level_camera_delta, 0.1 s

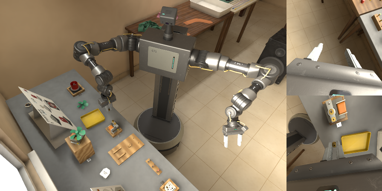R -228 1079 866, 0 100 1, -80 0 -60, 13. L 551 1060 585, 8 82 -57, -99 0 -13, 73. Base. Camera 1216, 1 73 68, 100 -1 0

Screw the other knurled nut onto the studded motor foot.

R528501455500450500487 L500500500 B500500500
